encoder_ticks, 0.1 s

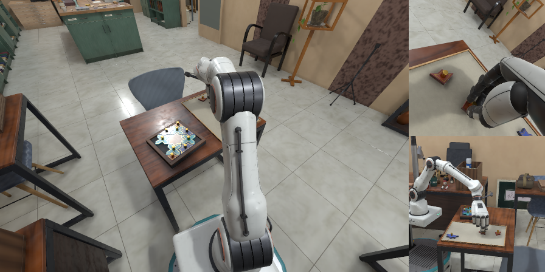R joints 13 30 82 -48 51 48, 750 -230 44, 0 0 -100, 59 -81 0, 4, tips 22 53 177, 34 78 178, 9 79 179, -14 57 94, -30 55 84. Torso joints 295. Base. Camera 16 126 612, 64 -26 -73, -37 -93 0
2194,2392,2977,1501,2631,2590,4,22,53,177,34,78,178,9,79,179,-14,57,94,-30,55,84,295,0,0,2048

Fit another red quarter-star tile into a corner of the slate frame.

2194,2392,2977,1501,2631,2590,2,22,55,176,33,78,177,9,76,178,-14,57,93,-29,55,84,295,0,0,2048
